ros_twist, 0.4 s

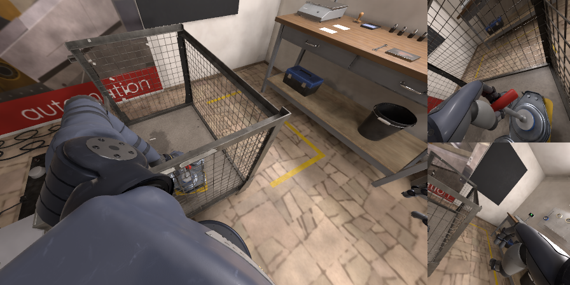R 458 -270 1005, 33 33 -88, 62 63 47, 30, tips 15 24 125, 24 69 125, 6 69 125, -10 40 66, -21 39 60. L 306 437 583, 1 0 -100, -100 -9 0, 9, tips 17 -39 122, 22 -64 125, 4 -62 125, -10 -43 56, -22 -42 51. Base. Head 38 54. Camera 109 48 1356, 46 36 -81, 62 -79 0

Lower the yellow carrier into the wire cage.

right_twist: {linear: {x: 0.000, y: 0.000, z: 0.000}, angular: {x: 0.00, y: 0.00, z: 0.00}}
right_gripper: {position: 0.030}
right_thumb: {thumb_x: 0.000, thumb_y: 0.000, thumb_z: 0.000}
right_index: {index_x: 0.000, index_y: 0.000, index_z: 0.000}
right_middle: {middle_x: 0.000, middle_y: 0.000, middle_z: 0.000}
right_ring: {ring_x: 0.000, ring_y: 0.000, ring_z: 0.000}
right_little: {little_x: 0.000, little_y: 0.000, little_z: 0.000}
left_twist: {linear: {x: 0.005, y: -0.010, z: -0.096}, angular: {x: 0.01, y: 0.01, z: 0.00}}
left_gripper: {position: 0.000}
left_thumb: {thumb_x: 0.000, thumb_y: 0.000, thumb_z: 0.000}
left_index: {index_x: 0.000, index_y: 0.000, index_z: 0.000}
left_middle: {middle_x: 0.000, middle_y: 0.000, middle_z: 0.000}
left_ring: {ring_x: 0.000, ring_y: 0.000, ring_z: 0.000}
left_little: {little_x: 0.000, little_y: 0.000, little_z: 0.000}
cmd_vel: {linear: {x: 0.000, y: 0.000}, angular: {z: 0.000}}
head: {pan: 0.00, tilt: 0.00}
